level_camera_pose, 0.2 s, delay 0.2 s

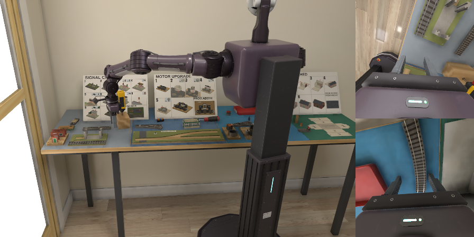R 666 775 1991, 0 100 0, 100 0 2, 73. L -339 674 1480, 0 100 -1, -38 1 92, 49. Base. Camera 792, 1 40 92, 100 -1 0
R666694748500600500600500502073 L415669620500600499462501592049 B500500500

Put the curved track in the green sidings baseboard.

R667694748500600500600500502035
